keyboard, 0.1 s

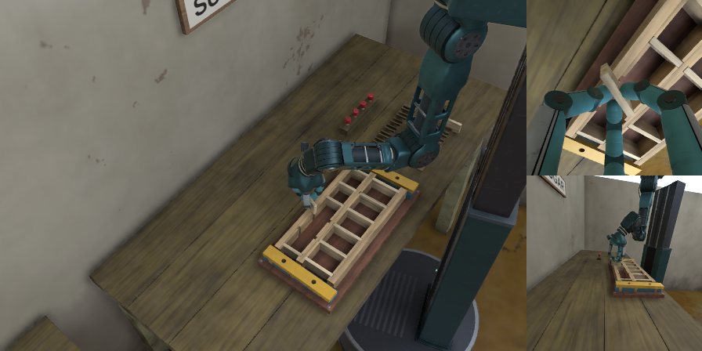R 40 1140 861, 5 100 5, 84 -2 -54, 9, tips 0 -11 151, 14 8 153, -10 6 150. Base. Camera 1260, -6 77 64, 100 7 0

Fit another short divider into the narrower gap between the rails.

> a2 f1 s13 q4 x9
